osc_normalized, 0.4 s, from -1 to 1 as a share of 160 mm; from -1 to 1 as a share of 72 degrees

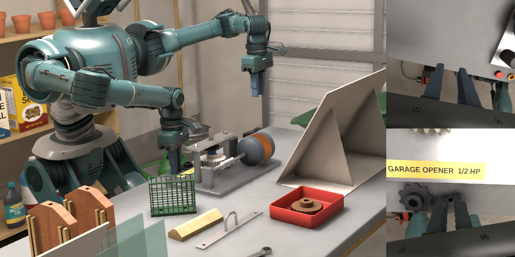R 349 -24 13, 1 1 -100, 25 -97 -1, 13. L 409 322 171, 0 0 -100, -1 -100 0, 23. Base. Camera 1487 -1333 625, -61 75 -27, 78 62 -6

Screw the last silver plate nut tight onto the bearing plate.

[0.000, 0.000, 0.087, 0.000, 0.000, 0.000, 1.00, 0.000, 0.000, 0.000, 0.000, 0.000, 0.000, 0.58, 0.000, 0.000, 0.000]
